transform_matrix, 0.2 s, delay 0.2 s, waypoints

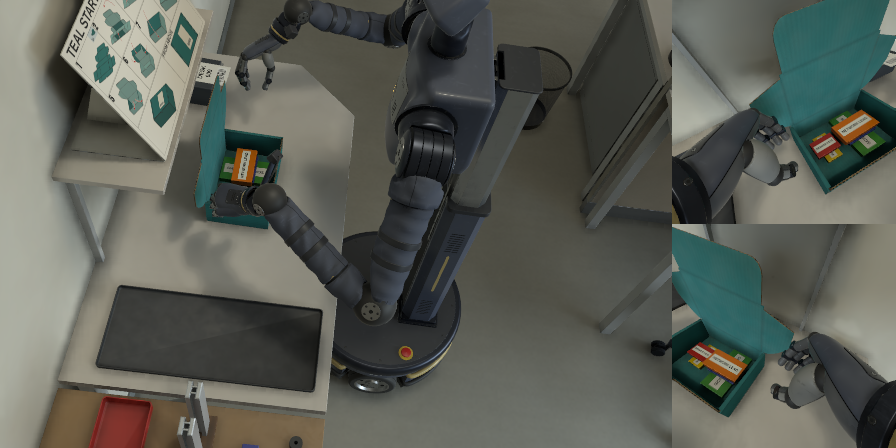R 470 -196 188, -7 43 -90, 99 15 -1, 30, tips 15 24 124, 21 69 125, 4 69 125, -13 70 122, -27 71 109. L 456 165 164, -5 -39 -92, -99 13 0, 36, tips 15 -21 124, 21 -72 125, 4 -72 125, -12 -70 122, -27 -72 109. Base. Camera 262 1092 1531, -3 -55 -83, -99 -10 10
right matrix: -0.135 0.988 -0.072 0.470 0.890 0.153 0.429 -0.196 0.435 -0.006 -0.900 0.188; gripper: 0.030; thumb: 0.015 0.024 0.124; index: 0.021 0.069 0.125; middle: 0.004 0.069 0.125; ring: -0.013 0.070 0.122; little: -0.027 0.071 0.109
left matrix: -0.121 -0.991 -0.054 0.456 -0.912 0.132 -0.389 0.165 0.393 0.002 -0.920 0.164; gripper: 0.036; thumb: 0.015 -0.021 0.124; index: 0.021 -0.072 0.125; middle: 0.004 -0.072 0.125; ring: -0.012 -0.070 0.122; little: -0.027 -0.072 0.109
base: 0.000 0.000 0.000

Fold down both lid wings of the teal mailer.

right matrix: -0.074 0.997 -0.031 0.511 0.858 0.079 0.507 -0.197 0.508 0.011 -0.861 0.205; middle: 0.005 0.068 0.125
left matrix: -0.116 -0.992 -0.051 0.482 -0.877 0.127 -0.464 0.197 0.466 -0.009 -0.885 0.193; gripper: 0.029; thumb: 0.015 -0.024 0.124; index: 0.021 -0.069 0.125; middle: 0.004 -0.071 0.125; ring: -0.013 -0.071 0.122
